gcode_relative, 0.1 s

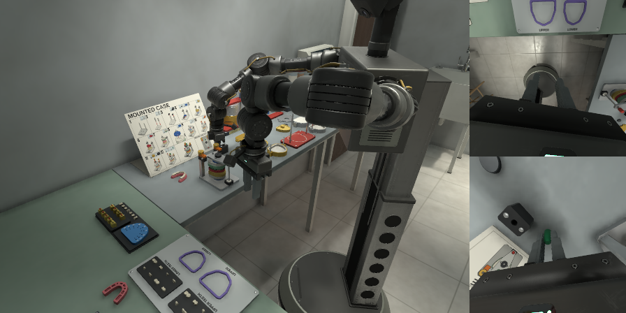R 631 -227 35, 0 0 -100, -44 90 0, 14. L 432 374 251, 0 0 -100, 60 -80 0, 32. Base. Camera 407 1061 755, 9 -86 -50, -99 -11 0

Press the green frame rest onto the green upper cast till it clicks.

T1 G91 G1 X0.1 Y1.1 Z16.3 A0.0 B0.0 C0.2 S0.5
